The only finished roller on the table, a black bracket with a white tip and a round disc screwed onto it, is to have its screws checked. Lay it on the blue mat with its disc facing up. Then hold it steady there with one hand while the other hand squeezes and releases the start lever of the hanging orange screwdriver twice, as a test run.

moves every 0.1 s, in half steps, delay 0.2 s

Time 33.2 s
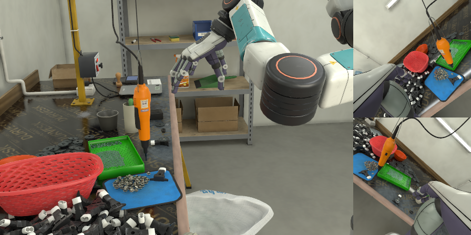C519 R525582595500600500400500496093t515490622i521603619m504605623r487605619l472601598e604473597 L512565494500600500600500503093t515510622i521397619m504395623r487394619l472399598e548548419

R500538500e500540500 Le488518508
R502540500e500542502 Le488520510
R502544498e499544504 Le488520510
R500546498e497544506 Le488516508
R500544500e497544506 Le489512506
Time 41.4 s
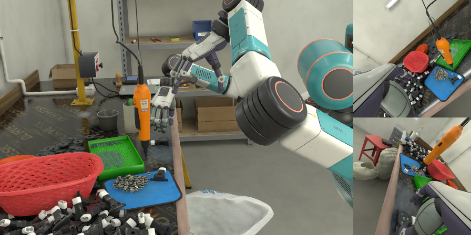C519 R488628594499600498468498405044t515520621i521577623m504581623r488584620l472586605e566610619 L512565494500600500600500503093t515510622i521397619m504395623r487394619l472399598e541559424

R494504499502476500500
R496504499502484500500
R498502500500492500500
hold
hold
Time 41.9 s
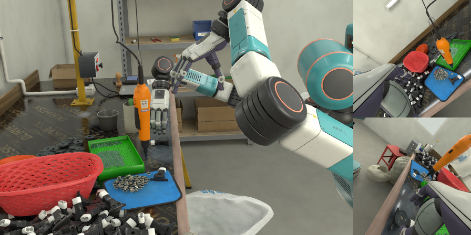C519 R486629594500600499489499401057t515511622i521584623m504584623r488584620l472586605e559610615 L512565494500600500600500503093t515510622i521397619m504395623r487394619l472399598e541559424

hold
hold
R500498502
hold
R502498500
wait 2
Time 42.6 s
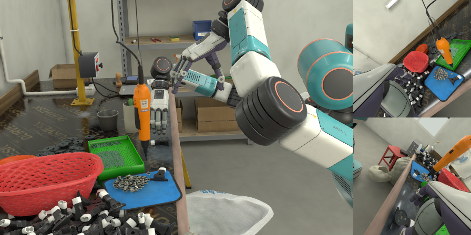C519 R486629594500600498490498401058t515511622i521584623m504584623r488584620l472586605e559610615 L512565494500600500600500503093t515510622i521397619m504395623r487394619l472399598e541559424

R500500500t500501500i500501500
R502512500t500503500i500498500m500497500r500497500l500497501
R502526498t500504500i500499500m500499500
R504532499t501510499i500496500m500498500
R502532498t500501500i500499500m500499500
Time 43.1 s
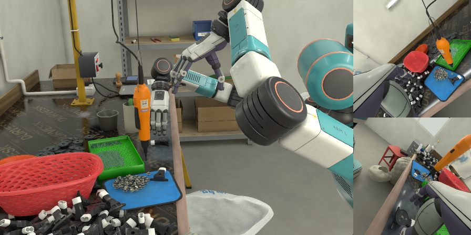C519 R486631594500600498490498401055t515512622i521583623m504583623r488583620l472585606e559611615 L512565494500600500600500503093t515510622i521397619m504395623r487394619l472399598e541559424

R502528500t500500499
R500522500t500505499i500497500m500497500
Rt500497500i500502500m500499500
Rt500504500i500498500m500498500
R502498500t499496501i500500499m500498500r500499500l500498500
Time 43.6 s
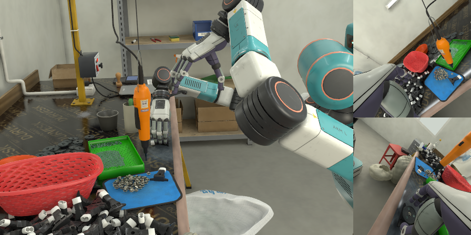C519 R486639594500600498490498401046t516519621i521580623m504580623r488582620l472583606e561614616 L512565494500600500600500503093t515510622i521397619m504395623r487394619l472399598e541559424

Rt500501501i500497500m500495500r500495500l501495501
Rt500501500i500496500m500495500l501496501
Rt500503500i500494500m500495500r500495500l500499500
Rm500495500r500494500l500498500
Ri500495500m500495500r500494500l500496501
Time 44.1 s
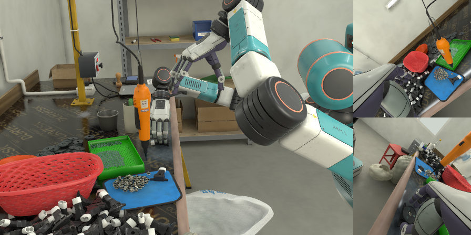C519 R486639594500600498490498401044t515518622i521578623m504575623r488577620l473579607e561614616 L512565494500600500600500503093t515510622i521397619m504395623r487394619l472399598e541559424

Rt500502500i500496500m500495500r500494500
Rt500504500i500496500m500495500r500494500l500496501
Rt500505500i500496500m500495500r500494500l500494500
Rt499500500i500496500m500500499r500494500
Ri500496500m500500499r500494500l500496500
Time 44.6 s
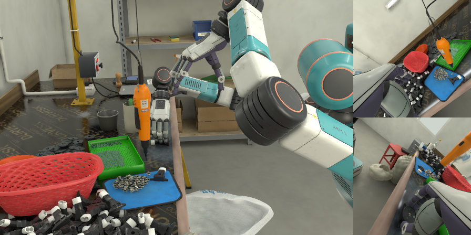C519 R486639594500600498490498401034t515520622i521570623m504569623r488568620l472573608e561614616 L512565494500600500600500503093t515510622i521397619m504395623r487394619l472399598e541559424

Rt500505499i500499500m500497499r500497500l500495500
Rt501514497i500497499m500495499l500495500
Rt502517496i500496499m500494499
Ri500494499
Rt501513497m500493498
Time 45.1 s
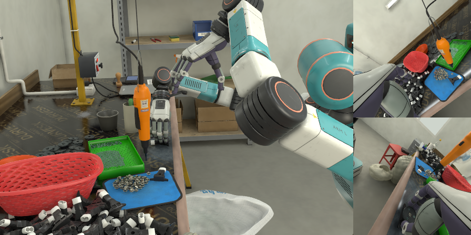C519 R486639594500600498490498401032t515522622i521569623m504569623r488563620l472566608e561614616 L512565494500600500600500503093t515510622i521397619m504395623r487394619l472399598e541559424

Ri499493499
hold
hold
R502478498 L497504493t500497500i500503501m500503500r500504500l500502501
R505458493500502500500 L494512487500498500500t500493500i500506502m500507500r500507500l500505503e508498481
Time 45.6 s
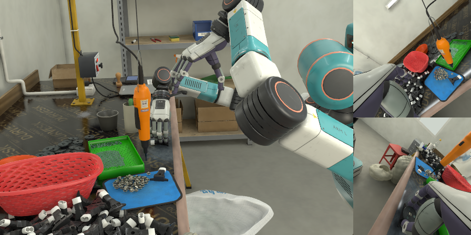C519 R486639594500600498490498401032t516523622i521569623m503570623r488563620l472565608e561614616 L512565494500600500600500503093t515510622i521397619m504395623r487394619l472399598e541559424

R513454472500512500500 L492518480t500490500i500509503m500510500r500510500l500507504e514496470
R524462449500522500500e534490523 L490520476500498500500t500489500i500510503m500511500r500510500l500506503e519494465
R529476432500530500500e545492529 L487526471500496500500t500489500i500511502m500511500r500511500l501507503e519496461
R531486420500534500500t500514497i500493499m501492498 L484530465t500489500i500511501m500511500r500511500l501508503e520500457
R532490414500536500500t500516496i500492498m501491497 L483534462500496500500t500490500i500505501m500502500r500505500l500505502e525498454
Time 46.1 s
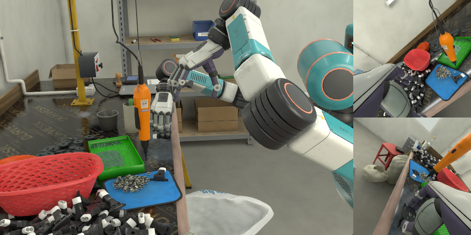C519 R490630587500600499479499402032t516523622i521569623m503570623r488563620l472565608e564612618 L510570490500600500600500505077t515499622i521407622m504406623r488406620l472406602e544558418

R532490414500536502500t501518495i500491498 L481536460500496500500t500503500i500502500m500501500r500499500l500499500e529494455
R530490414498536502500 L481536460500496502500t500502500i500501500m500502500r500501500l500499500e520506459
R526492413498536500500t501518495 L481536460500496502500t500501500i500502500m500504500r500503500l500503501e509520465
R520494412498536500500m501491497 L479538459500494500500t500497500e504526468
R516494412498536500500 L481534462t500493499i500504500
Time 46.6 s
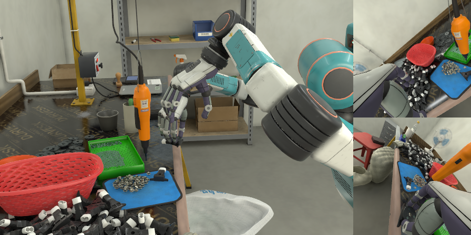C519 R498627561499600500445499417031t515523622i522568623m504569623r488563620l472565608e573609623 L504580478500600500600500509063t515493622i521415623m504414623r488414620l472411604e550560405

R511492410498536500500 L484530465500496500500t501477497i500513500m500506499
R505496409498536500500 L485528469500496500500t500499500i500499500m500501500
R498498410500536500500 L486524475i500496500m500499500
R492498413500536500500 L492518480500498500500
R482500413498536500500 L494512487
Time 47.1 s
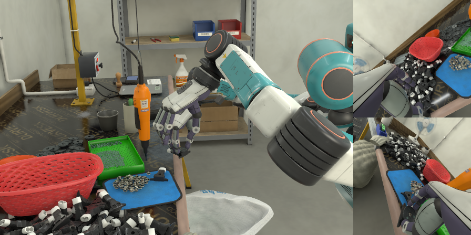C519 R501626539499600499422499437031t515523622i522568623m504569623r488563620l472565608e565610619 L500588470500600500599500513046t516481621i521421623m504418623r488416620l472414605e551565399

R473502416498536500500 L496508491500498500500
R466504420500536500500
R459506423500536500500 L500500498
R457508425500536502500
R460510430500534502500t501516496i499492499
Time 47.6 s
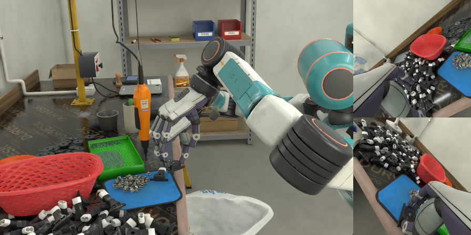C519 R494627517499600500406499466031t515523622i522568623m504569623r488563620l472565608e543611600 L498591467500600500599500514058t515489622i521416623m504416623r488416620l472414605e551568396

R467520447500524500500t501518495e465498438
R478532465500512500500t501515496i499493498
R487536481t501513497i499494498
R494534491500502502500t500512497m500492497
R496528497i499494499
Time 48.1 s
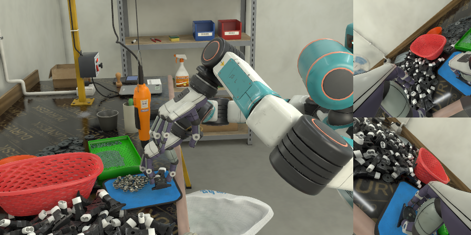C519 R485633502499600500401499488031t515523622i521568623m504569623r488563620l472565608e531611582 L498591467500600500599500514058t515489622i521416623m504416623r488416620l472414605e551568396

R500520500
R502510500
R502502500
Rt500515497i500494499m501492498
Rt500517496i500493499
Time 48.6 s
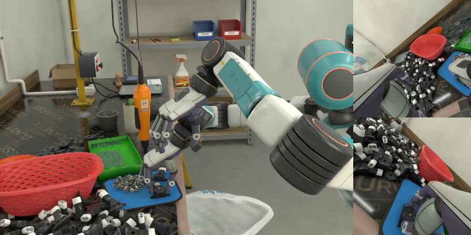C519 R484638501498600500401498489031t516522622i521568623m504569623r488563620l472565608e531615581 L498591467500600500599500514058t515489622i521416623m504416623r488416620l472414605e551568396

Rt500514497i500494499m501494498
Rt500505499i500498500m500498499
Rt500499500i500501500m499500500
Rm500501500r500501500l500501500
Rt500499500i500501500m500501500r500502500l500502500
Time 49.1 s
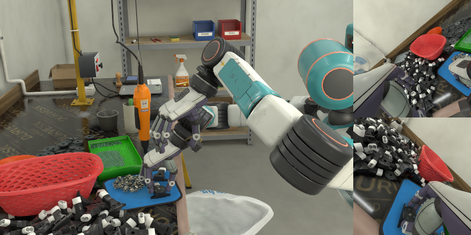C519 R484638501498600500401498489033t515521622i521569623m504569623r488563620l472565608e531615581 L498591467500600500599500514058t515489622i521416623m504416623r488416620l472414605e551568396

Rt500499500i499502500m500501500
Rt500497500i499503500m500503500r500504500l500504500
Rt500496500i500506500m500506500r500507500l501505500
Rt500498500r500509500l500510500
Ri501504500r500510500l500509499
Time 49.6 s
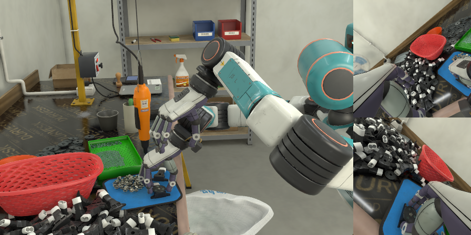C519 R484639501498600500401498489040t515518622i520572623m504573623r488567620l472569608e531615581 L498591467500600500599500514058t515489622i521416623m504416623r488416620l472414605e551568396

Rt500501500
Rl500503499
R502494500i500502500m500501500r500502500l500502500
R504478501t500496500i500505500m500505500r500505500l500505499
R507460505t500499500i500502500m500502500r500501500l500502500
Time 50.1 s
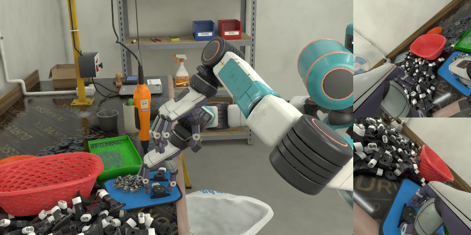C519 R484638501498600500401498489044t515518622i521576623m504577623r488577620l472579607e531615581 L498591467500600500599500514058t515489622i521416623m504416623r488416620l472414605e551568396

R519450520490500498500t500496500i500504500m500504500r500504500l500504499
R532454536480498496500t500499500i500501500m500501500r500501499l500501500
R543462553472498495500t500495500i500505500m500505500r500505499l500505499e545502577
R549470562467498494500t500493500i500507500m500507500r500507500l500506498
R549474566465498493500t500490500i500510500m500510500r500510500l500508497
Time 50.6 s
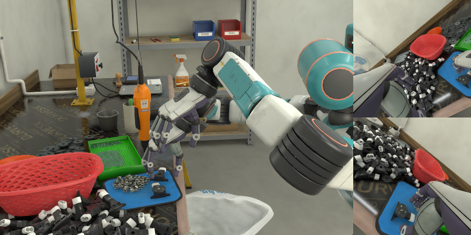C519 R489628507500600490401499488051t515514622i521581623m504581623r488581619l472583606e533613586 L498591467500600500599500514058t515489622i521416623m504416623r488416620l472414605e551568396

R544476567465498491500t500489500i500511499m500511500r500511500l500508497
R538476570465498491500t500489500i500509499m500510500r500510500l500508497
R531476573465498493500t500493500r500507500 L500500500t500499500m500501500r500501500l500501500
R525476576465498493500 L497506507t500496500
R516476576465498493500 L493516517t500491499i500503500m500502500
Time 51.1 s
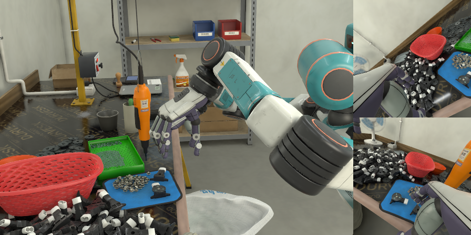C519 R501621524506591459401501487079t515500622i521595622m504595623r487595619l472594602e554616610 L498591467500600500599500514058t515489622i521416623m504416623r488416620l472414605e551568396

R508478579465498493500i500501500 L491526529t500501500i500499500m500501500
R501478580465498493500 L487532536t500497500i500502500m500502500
R493478580465498493500 L484538542t500505500i500499500m500499500l501502501e476504530
R486478575465498493500 L481544545i500501500m500499500e473506536
R477478567465498493500 L481546549m500499500l500501500e473508536
